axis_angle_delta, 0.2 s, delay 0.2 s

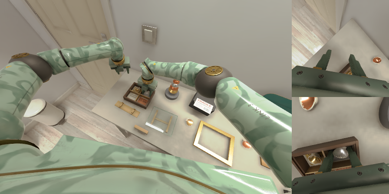R 497 71 19, -3 1 -100, -28 -96 0, 41. L 579 246 104, 29 9 -95, 29 -96 0, 52. Base. Camera 122 12 551, 54 10 -84, 18 -98 0

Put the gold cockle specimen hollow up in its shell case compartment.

right position: -0.2 0.2 0.0; rotation: 0.00 0.00 1.00 14.5; gripper: 3.8
left position: 0.0 0.0 0.0
base: 0.0 0.0 0.0
